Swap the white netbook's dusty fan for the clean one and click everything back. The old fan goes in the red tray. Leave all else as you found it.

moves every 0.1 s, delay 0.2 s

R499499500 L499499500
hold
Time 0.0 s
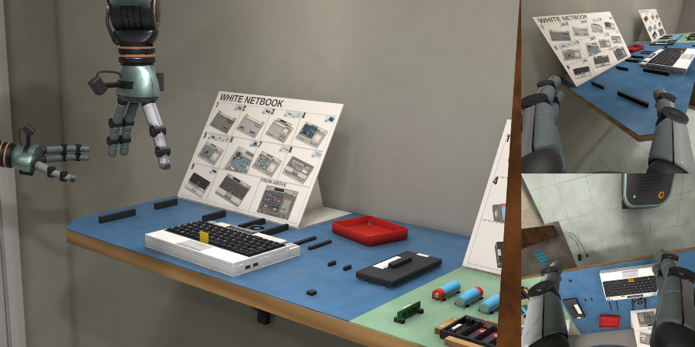C511 R451555569500600500438500578126t500425646i512574647m488574647e438442512 L395585699599515501498521402126t500575645i512426647m488426647e279550650

hold
R498499499
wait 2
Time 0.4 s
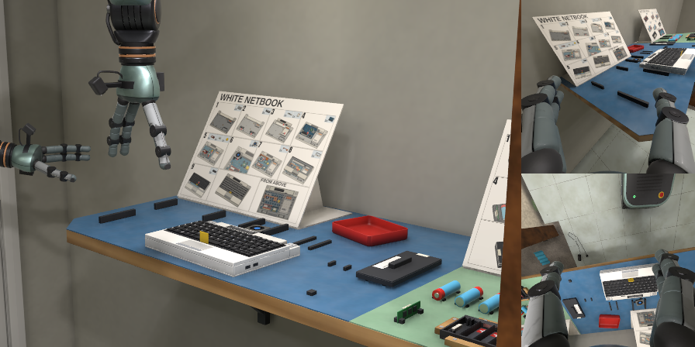C511 R451555569500600500438500578126t500425646i512574647m488574647e438442512 L395585699599515501498521402126t500575645i512426647m488426647e279550650

hold
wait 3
R499496500e501496501 L499497500
R499489499e500490501 L499490500e501491500
R499481499e500483500 L499481500e500483500
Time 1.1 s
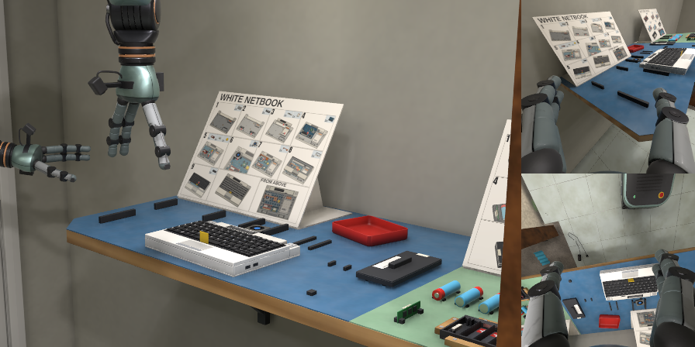C511 R451554569500600500438500578126t500425646i512574647m488574647e438442512 L395585699599515501498521402126t500575645i512426647m488426647e279550650

R498475500e499480498 L498475499e499479500
R498475499e498480497 L498475499e498479500
R498476499e499480498 L499476500e500479500
R498479499e501478502 L499479500e501479500
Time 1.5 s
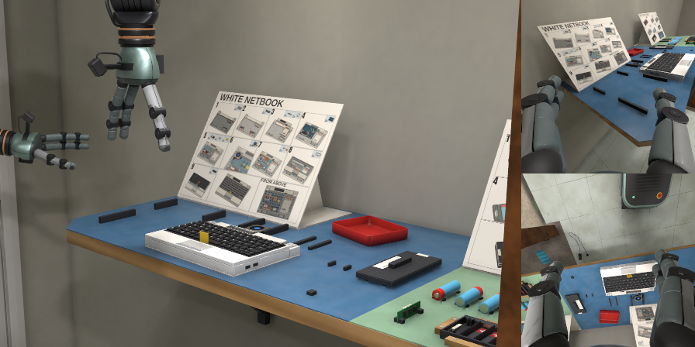C511 R451545569500600500438500578126t500425646i512574647m488574647e437435510 L395575699599515501498521402126t500575645i512426647m488426647e279542650

R499485500e504477508 L499485500e503480500
R499492500e503484508 L499492500e503488500
R499498500
hold
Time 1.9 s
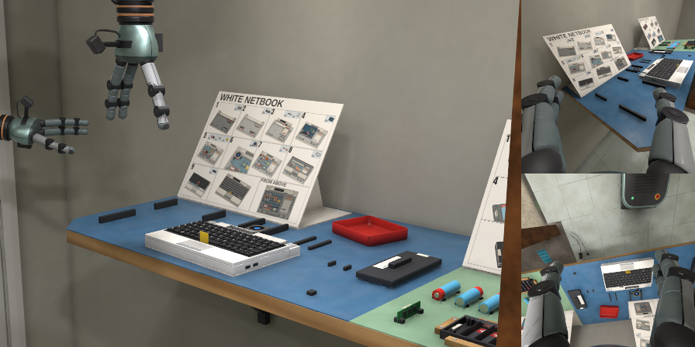C511 R451538569500600500437500578126t500425646i512574647m488574647e438426512 L395569699599515501498521402126t500575645i512426647m488426647e279534650

hold
hold
L490500498502499505500t500496500i500504500m500504500
L481502497505498511500t500488500i500512500m500512500
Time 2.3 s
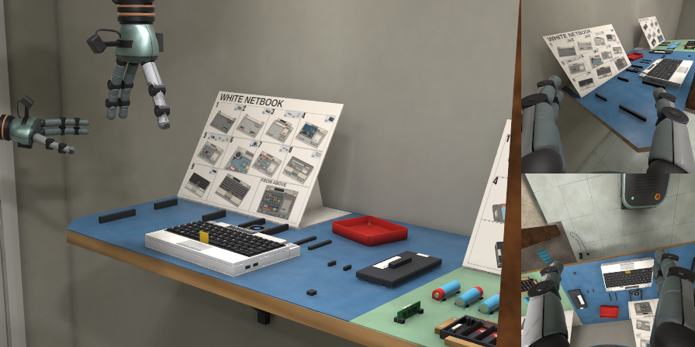C511 R451539569500600500438500578126t500425646i512574647m488574647e438426512 L395569699599515501498521402126t500575645i512426647m488426647e279534650

L475503497506497514500t500488500i500512500m500512500
L473503497507496516500t500490500i500511500m500511500
L472503496507496517500t500493500i500511500m500511500
L472504496507496517500t500494500i500511500m500511500
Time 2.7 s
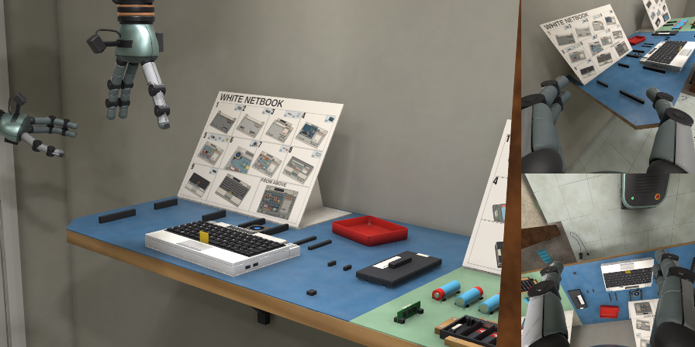C511 R451538569500600500438500578126t500425646i512574647m488574647e438426512 L385571698594534507497529404107t500563646i512439647m488439647e269531648

L473504497508496517500t500495500i500511500m500511500
L473504497508496517500t500494500i500511499m500511499
L472505496507496517500t500493499i500511494m500511494
L471505496507496518500t500492500i500512490m500512490
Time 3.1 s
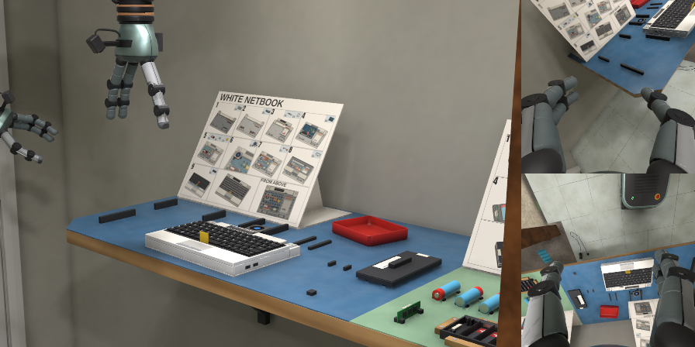C511 R451538569500600500438500578126t500425646i512574647m488574647e438426512 L373573697581556517494538408087t500556646i512452647m488452647e260527645

L472504497508496517500t500491499i500513485m500513485
L473504497508496517500t500491496i500511489m500511489
L473505496508496517500t500491492i500510493m500510493
L473505496507496517500t500491489i500510498m500510498
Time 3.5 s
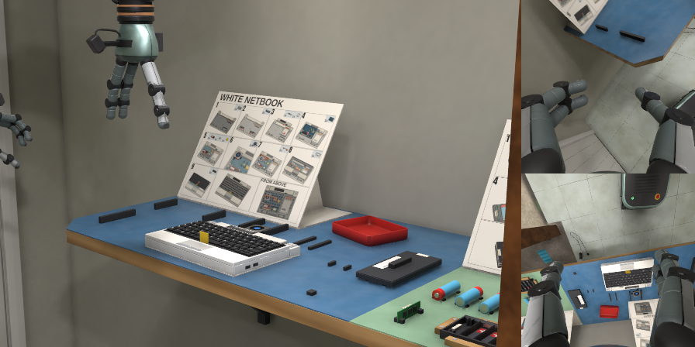C511 R451538569500600500438500578126t500425646i512574647m488574647e438426512 L361576695563572529488545412060t500545645i512469633m488469633e256524639

L472505496507496518500t500488487i500513499m500513499
L473505497508496518500t500490491
L472505496508496518500t500492495i500505500m500505500
L474505496507496517500t500494499i500503500m500503500
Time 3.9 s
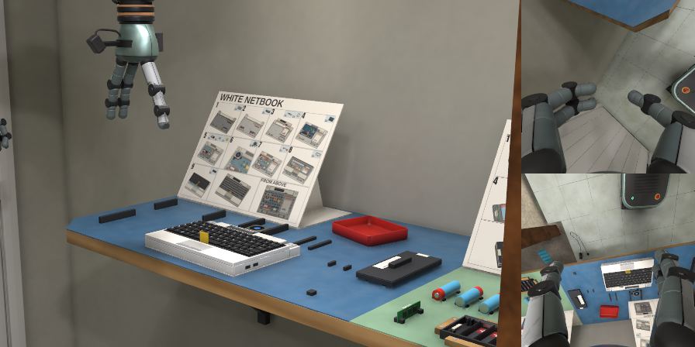C511 R451538569500600500438500578126t500425646i512574647m488574647e438426513 L349579694540582540480551416033t500531631i512481630m488481630e259525626

L477505497506496515500t500494500
L482504497505497511500t500492500
L489502498503498507500
Lt500494500
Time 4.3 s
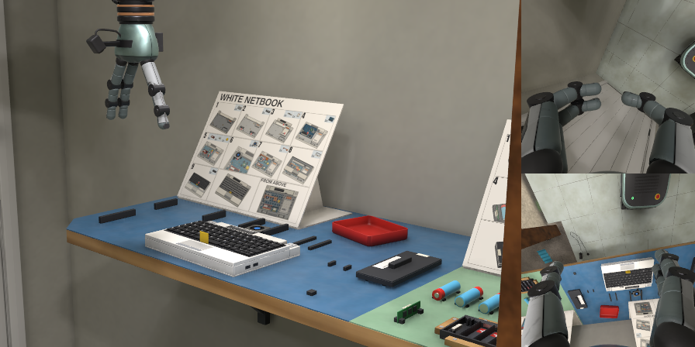C511 R451539569500600500438500578126t500425646i512574647m488574647e438426513 L339581692519585549473553419023t500524630i512484630m488484630e266524614

Lt500499500i500501500m500501500
Lt500495497i500505498m500505498
Lt500498499i500501500m500501500
Lt500494497i500504498m500504498
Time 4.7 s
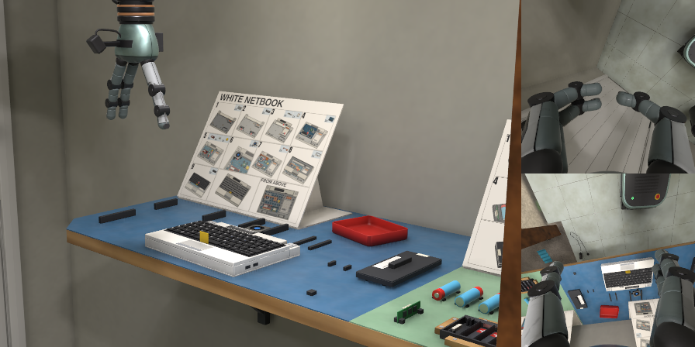C511 R451539569500600500438500578126t500425646i512574647m488574647e438426513 L338581692517585550473553420017t500519629i512485630m488485630e267524612

L498499500t500500501i500497501m500497501
Lt500501502
Lt500502502
hold
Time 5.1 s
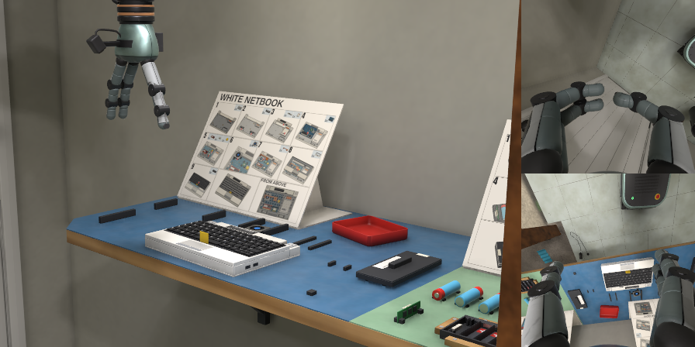C511 R451539569500600500438500578126t500425646i512574647m488574647e438426513 L338581692517585550473553420014t500516628i512485630m488485630e267524613

hold
B501498499
B504492494
B509484488
L501499499 B514475481
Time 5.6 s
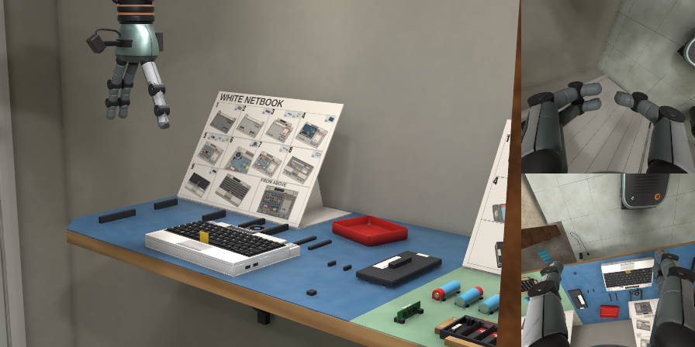C511 R452538568500600500438500579126t500425646i512574647m488574647e439426511 L339581692517585550472553420016t500517629i512484630m488484630e268524612

B517466475
B521459470
B524453465
B527447461
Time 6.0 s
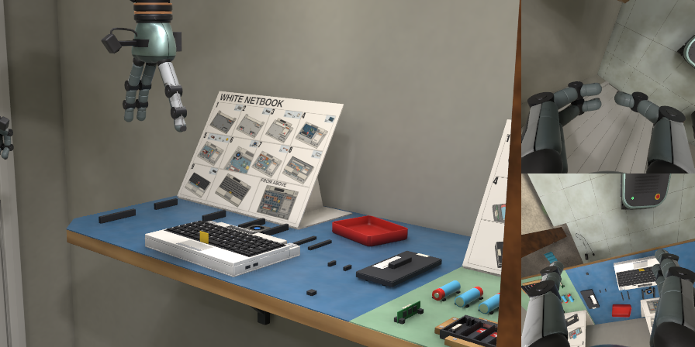C511 R464538553500600500444500583126t500425646i512574647m488574647e448426496 L361581684521585548466553422016t500517629i512484630m488484630e284524610

B528442458
B529440456
B530440455
B530439454
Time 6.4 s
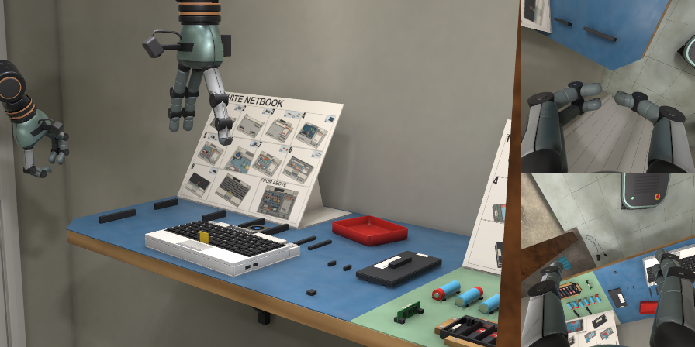C511 R484538523500600500455500589126t500425646i512574647m488574647e460426469 L398581666526585546457553427016t500517629i512484630m488484630e312524602

B530439454
B528443458
B527446460
B525450463
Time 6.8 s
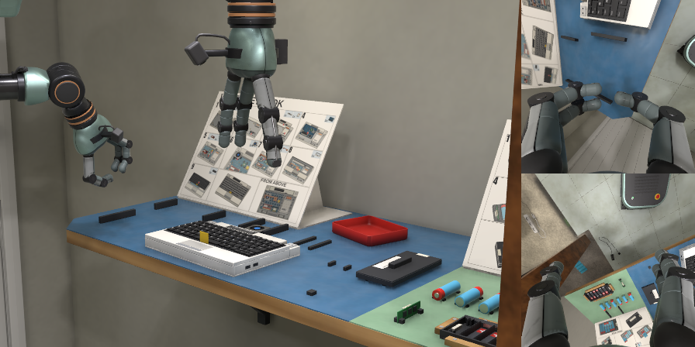C511 R501539488500600500467500594126t500425646i512574647m488574647e469426439 L435581642532585542447553433016t500517629i512484630m488484630e341524591

B522458469
B518464473
B515471478
B511480485
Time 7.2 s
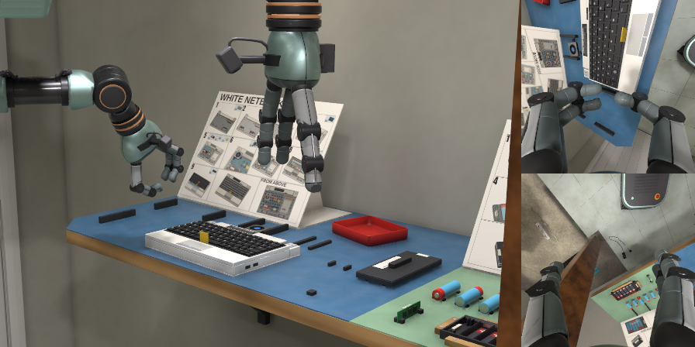C511 R510539461500600500477500597126t500425646i512574647m488574647e473426415 L460581620536585538441553439016t500517629i512484630m488484630e361524580

B506489491
hold
hold
hold
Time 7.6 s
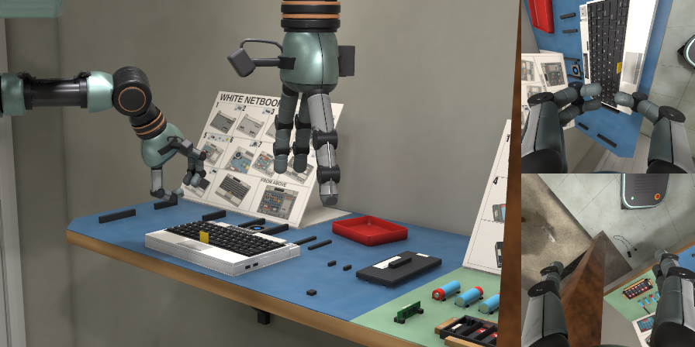C511 R512539452500600500480499598126t500425646i512574647m488574647e474426408 L467581614537585537439553441016t500517629i512484630m488484630e366524576

hold
hold
hold
hold
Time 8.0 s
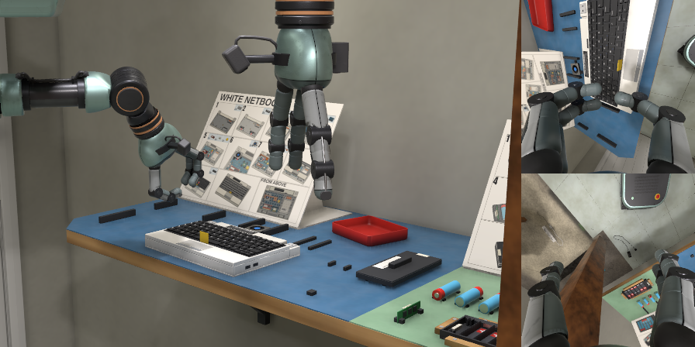C511 R511538453500600500480500598126t500425646i512574647m488574647e474426409 L466581615538585537439553441016t500517629i512484630m488484630e367524576

hold
hold
L504509503495501502500
L510518504491502505500
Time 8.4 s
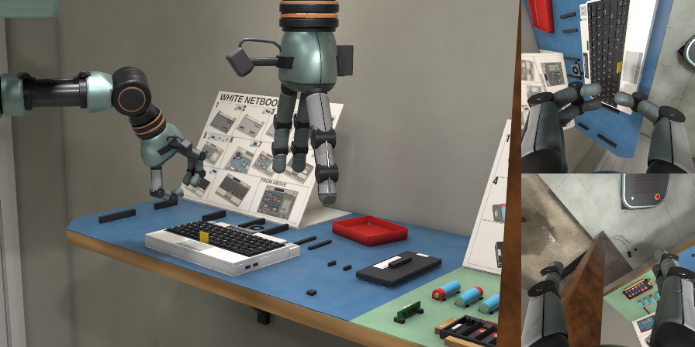C511 R511539453500600500480500598126t500425646i512574647m488574647e474426408 L466581614538585537439553441016t500517629i512484630m488484630e367524576

L513523506489501508500
L513526506488500511500
L511525505489500513500
L509523503490500513500
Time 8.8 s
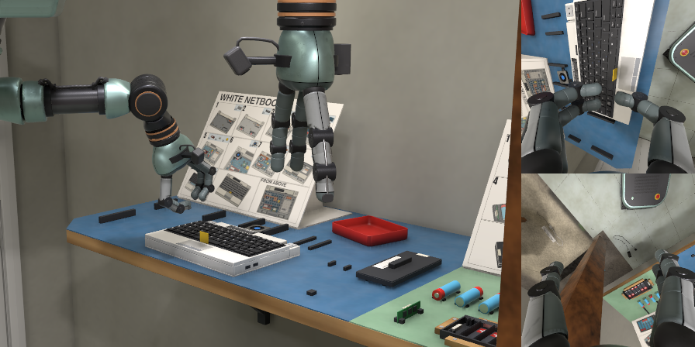C511 R511538453500600500480500598126t500425646i512574647m488574647e474426408 L471591616528593523433536435016t500517629i512484630m488484630e377530591

L507519502491500511500
L504513502494500509500
L502506501497500505500
hold
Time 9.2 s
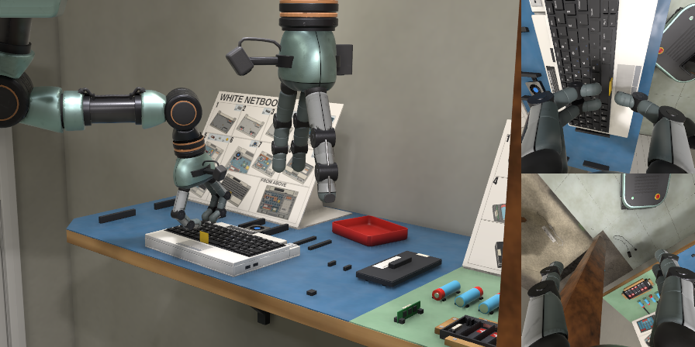C511 R512539453500600500480500598126t500425646i512574647m488574647e474426408 L474600617511599511429516431016t500517629i512484630m488484630e389534598

L499500500
hold
hold
hold
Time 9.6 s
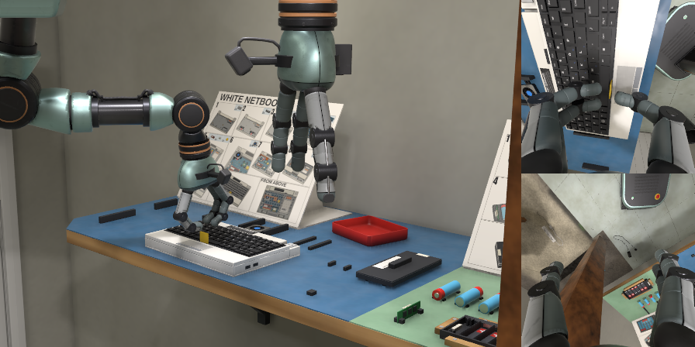C511 R511538453500600500480500598126t500425646i512574647m488574647e474426408 L475600617510599510429514431016t500517629i512484630m488484630e391534598

hold
L499507501500499500500
L498515501
L498516501
L498513501
L499507501
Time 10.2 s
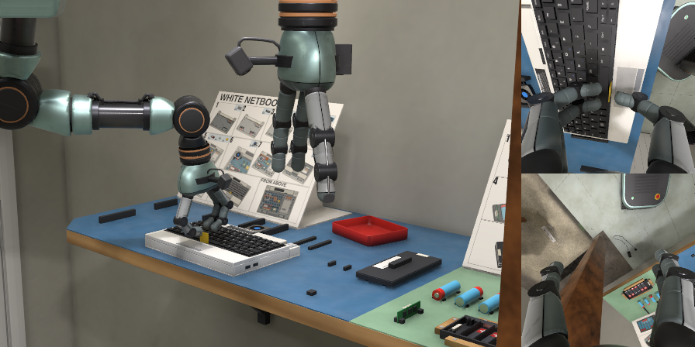C511 R511539453500600500480500598126t500425646i512574647m488574647e474426408 L474605617510599510430514430016t500517629i512484630m488484630e391535597

L499502500
hold
hold
Lt500495500i500505500m500505500
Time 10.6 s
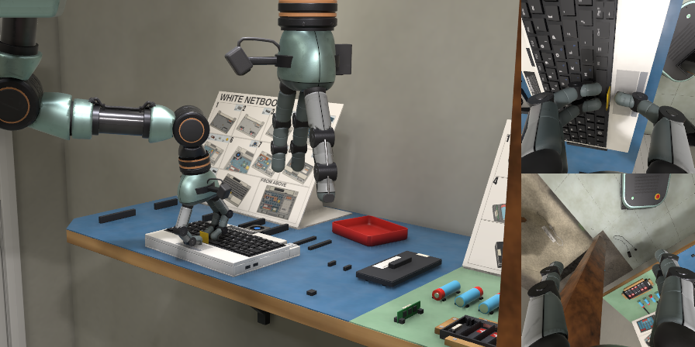C511 R511538453500600500480500598126t500425646i512574647m488574647e474426408 L474607617510599510429514430016t500517629i512484630m488484630e392535597

hold
hold
Lt500497500i500505500m500505500
Lt500497500i500505500m500505500
hold
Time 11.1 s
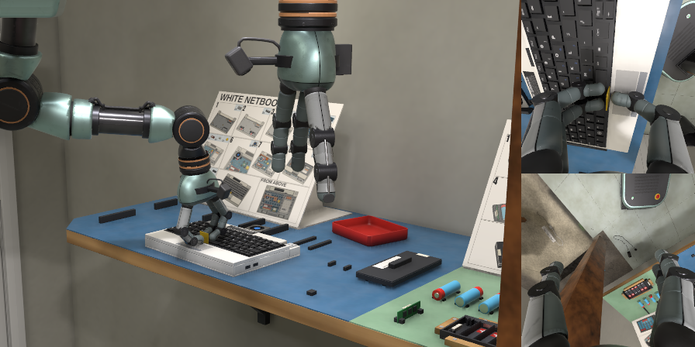C511 R511539453500600500480500598126t500425646i512574647m488574647e474426408 L474607617510599510430514430007t500512629i512488630m488488630e392535597

Lt500497500i500505500m500505500
Lt500496500i500504500m500504500
L498500501501500499500t500501500i500500501m500500501
L498501500503500496500t500496496i500504497m500504497
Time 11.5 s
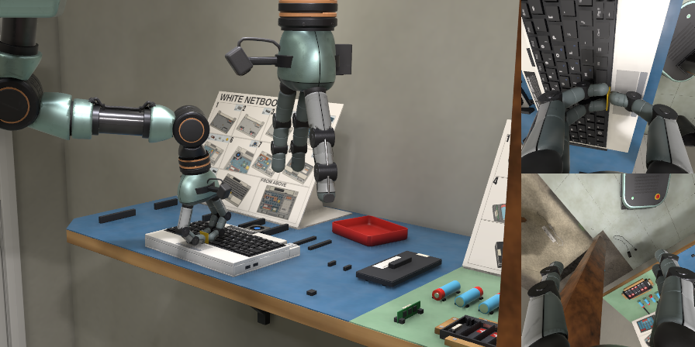C511 R511538453500600500480500598126t500425646i512574647m488574647e474426408 L474607617510599510430514431000t500509630i512493631m488493631e392535597

L498501500505500494500t500490492i500508494m500508494
L498500500506500493500t500486490i500511493m500511493
L498499500507500493500
L498500500507500493500t500486491i500512493m500512493
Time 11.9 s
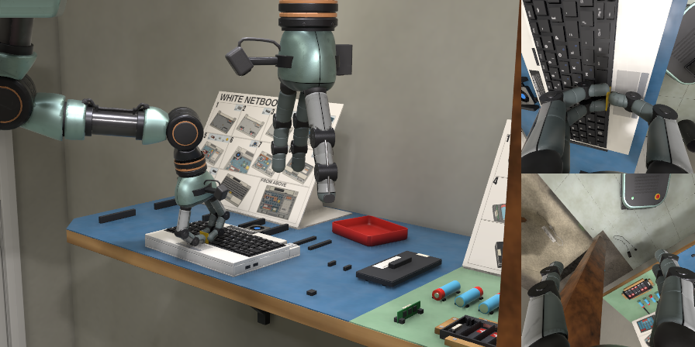C511 R511539453500600500480500598126t500425646i512574647m488574647e474426408 L474607617517597516431524432000t500509628i512494630m488493630e388534593

L499501501507500493500
L499502501507500493500
L499503501506500494500
L500503502503500496500
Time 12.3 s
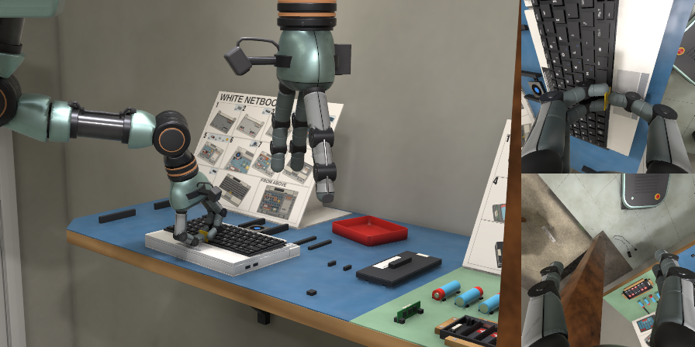C511 R511538453500600500480500598126t500425646i512574647m488574647e474426408 L474606617526593526434536435000t500508628i512494630m488494630e384533588

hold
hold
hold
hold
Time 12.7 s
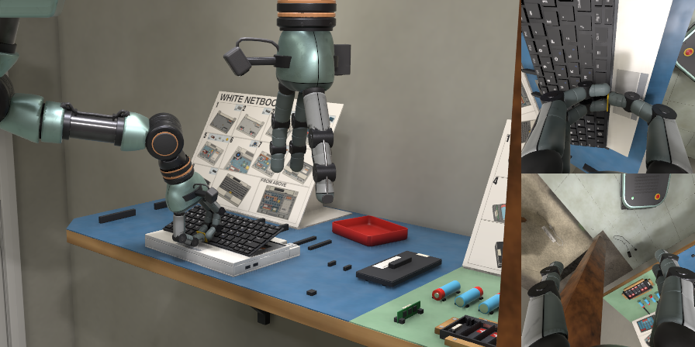C511 R511539453500600500480500598126t500425646i512574647m488574647e474426409 L474606617528592527435539435000t500507628i512496629m488494630e382533586

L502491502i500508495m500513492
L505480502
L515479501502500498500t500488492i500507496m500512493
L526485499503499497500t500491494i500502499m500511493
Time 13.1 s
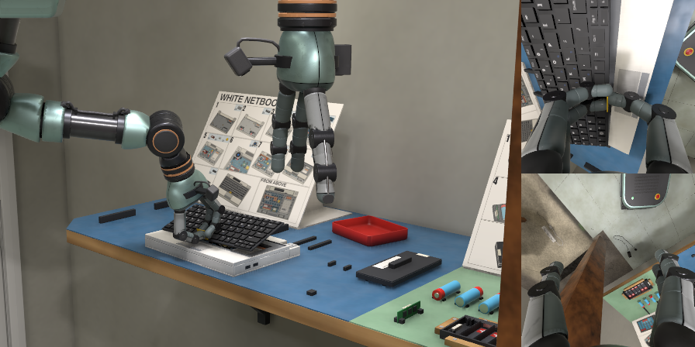C511 R512539453500600500480500598126t500425646i512574647m488574647e474426408 L475602617528592528435540436000t500507628i512499628m488494630e382533586

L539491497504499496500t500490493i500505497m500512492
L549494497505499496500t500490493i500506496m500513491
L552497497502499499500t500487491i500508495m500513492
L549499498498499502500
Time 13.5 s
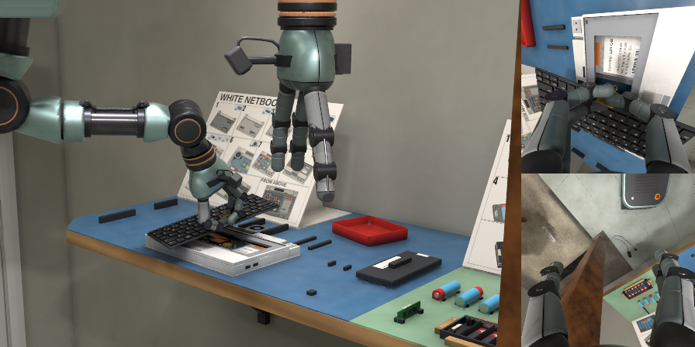C511 R511538453500600500480500598126t500425646i512574647m488574647e474426408 L492598617532589533438546437000t500505628i512499628m488495630e396536581

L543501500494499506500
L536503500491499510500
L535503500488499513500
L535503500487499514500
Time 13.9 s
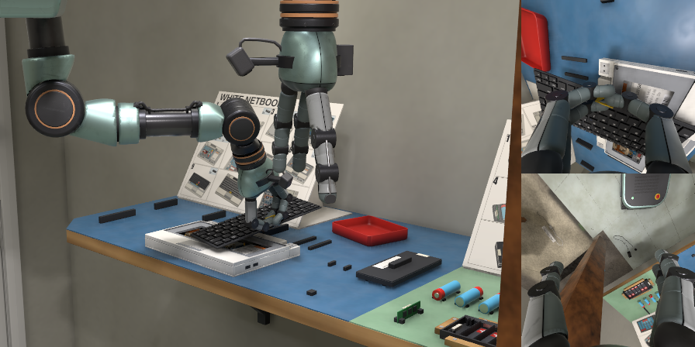C511 R512539453500600500480500598126t500425646i512574647m488574647e474426408 L513600616522594525434533432000t500504628i512500627m488495630e419537585

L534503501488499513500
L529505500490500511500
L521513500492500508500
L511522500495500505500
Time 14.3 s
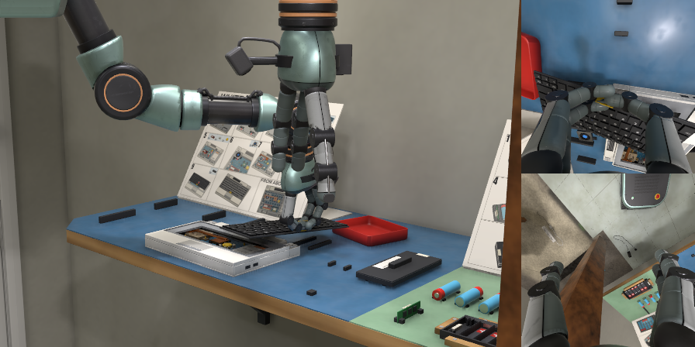C511 R512539453500600500480500598126t500425646i512574647m488574647e474426408 L526602616505599510431511428000t500504628i512500627m488495630e446528594

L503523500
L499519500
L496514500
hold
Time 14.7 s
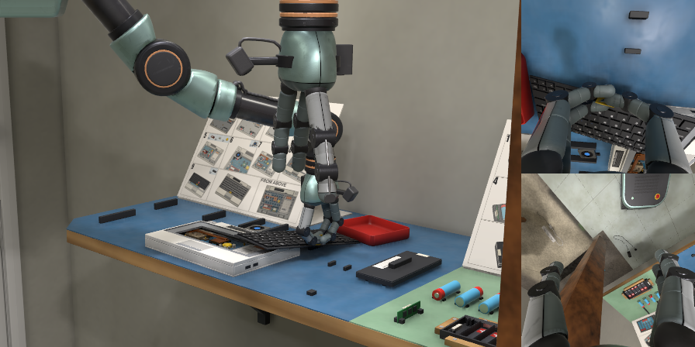C511 R511538453500600500480500598126t500425646i512574647m488574647e474426408 L530609616501600506431505428000t500504626i512500627m488495629e458520597

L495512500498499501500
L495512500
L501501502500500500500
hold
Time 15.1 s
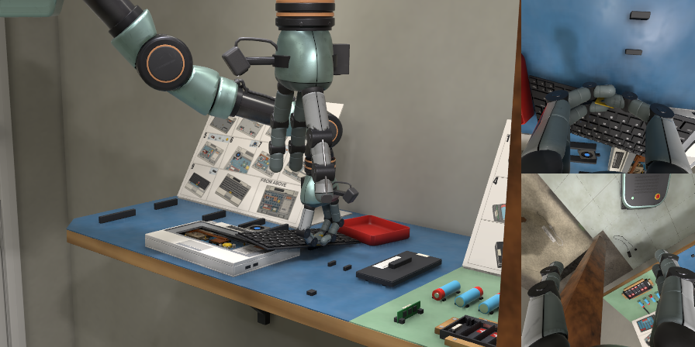C511 R511538453500600500480500598126t500425646i512574647m488574647e474426409 L530609616501600506431505427000t500504626i512500627m488495628e459519597

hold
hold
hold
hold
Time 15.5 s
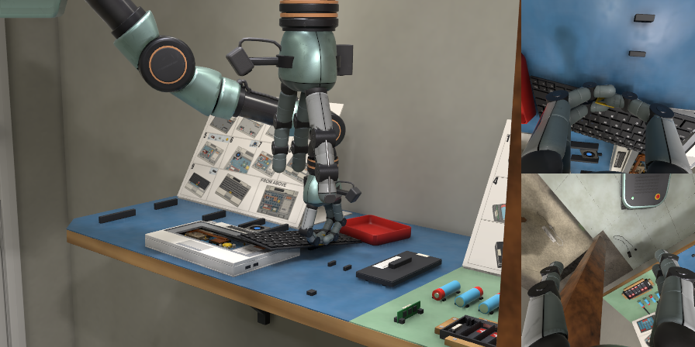C511 R512539453500600500480500598126t500425646i512574647m488574647e474426408 L531609616501600507431506428000t500504627i512500627m488495629e459519597

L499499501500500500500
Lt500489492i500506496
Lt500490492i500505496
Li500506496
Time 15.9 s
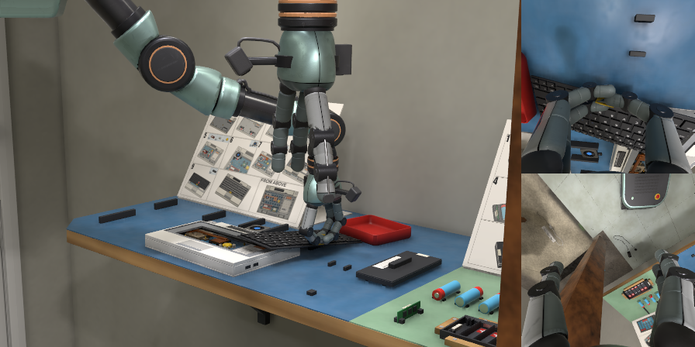C511 R512539453500600500480500598126t500425646i512574647m488574647e474426408 L532608616501600508431506427000t500504627i512500627m488495630e459519597

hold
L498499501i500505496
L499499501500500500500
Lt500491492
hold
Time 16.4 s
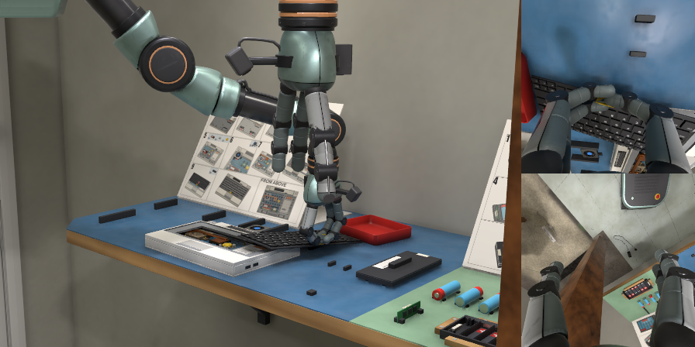C511 R512539453500600500480500598126t500425646i512574647m488574647e474426408 L532608617501600508431506428000t500504627i512500627m488495630e459519597

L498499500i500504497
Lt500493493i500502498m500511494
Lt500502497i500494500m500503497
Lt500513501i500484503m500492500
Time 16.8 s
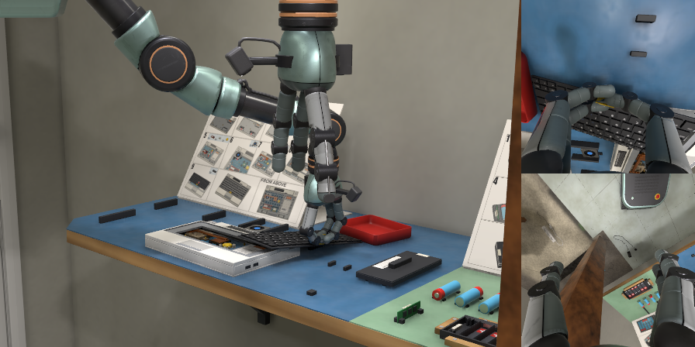C511 R512539453500600500480500598126t500425646i512574647m488574647e474426408 L532608617501600508431506427000t500505627i512500627m488496630e459519597

Lt500517502i500480504m500487501
Lt500517505i500485504m500484503
Lt500513505i500493502m500485504
Lt500503502m500495501
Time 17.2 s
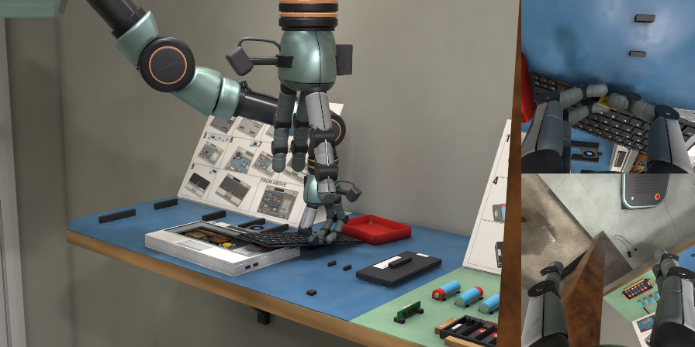C511 R512539453500600500480500598126t500425646i512574647m488574647e474426408 L531608616501600508431506428012t500516627i512485630m488490629e459519597

L499499501t500498500i500501500m500500501
L497495500498500500500t500496499m500502500
L492486499497500500500
L488478499499500499500t500498500i500501500
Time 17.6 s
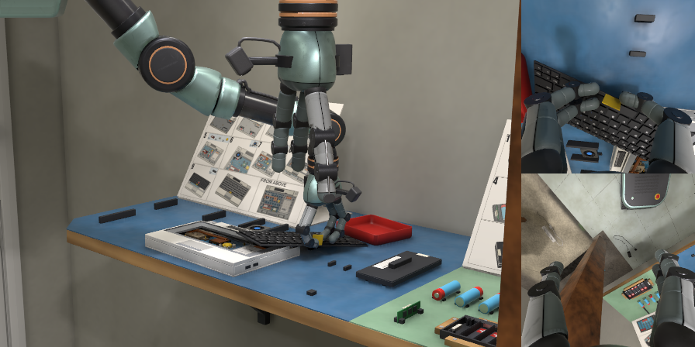C511 R512539453500600500480500598126t500425646i512574647m488574647e474426408 L531608616501600507431506428023t500522630i512481631m488482631e458520597

L485472502501501496500t500498500i500501500
L482473506503501492500
L474481511505501488500i500501500
L468490513506501486500t500499500i500501500
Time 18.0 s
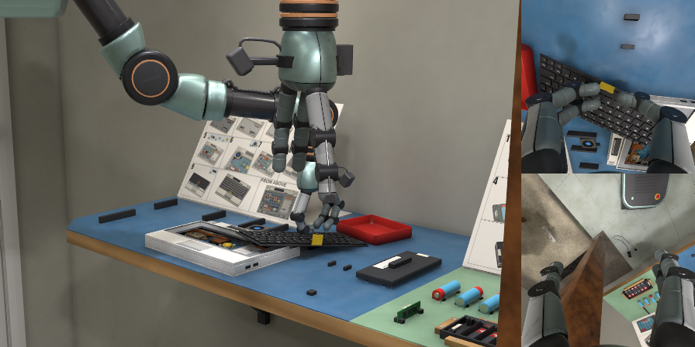C511 R512539453500600500480500598126t500425646i512574647m488574647e474426408 L527598616505600507431509428020t500519630i512482631m488483631e444529596

L464494514506502486500
L462498516506502488500
L456504519506501493500
L454510520506500498500
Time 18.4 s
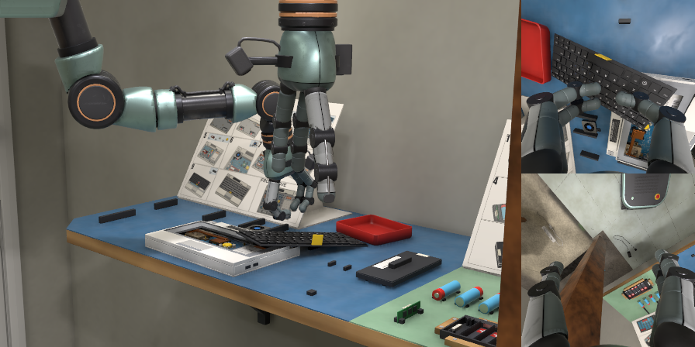C511 R511538453500600500480500598126t500425646i512574647m488574647e474426408 L514594622525596515433528431018t500518630i512483631m488483631e418536597

L457515518505499502500
L466518514503499504500
L481520509
L491518504501500501500
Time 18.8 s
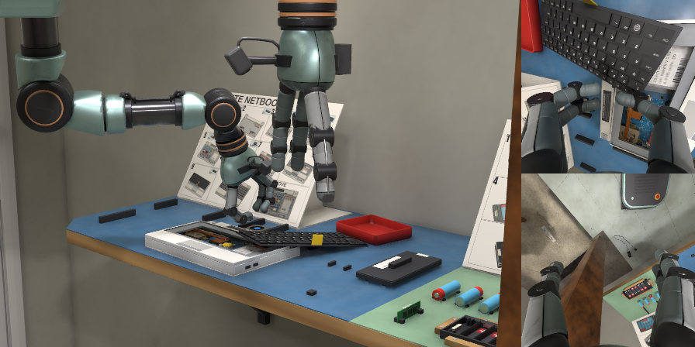C511 R511538453500600500480500598126t500425646i512574647m488574647e474426408 L495599629526594523434535434018t500518630i512483631m488483631e401536601

L497510501
hold
L499499500
hold
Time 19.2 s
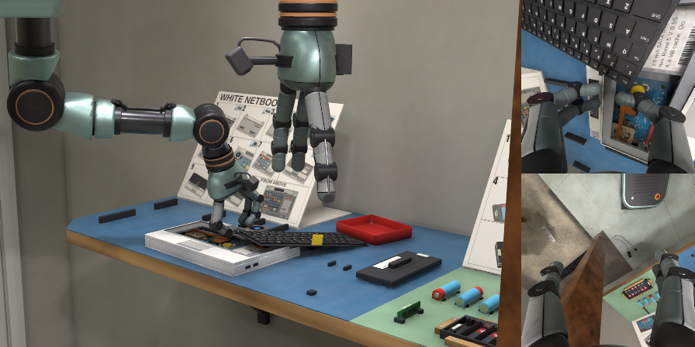C511 R512539453500600500480500598126t500425646i512574647m488574647e474426408 L492605631525594524433534434018t500518630i512483631m488483631e401536601

hold
hold
hold
hold
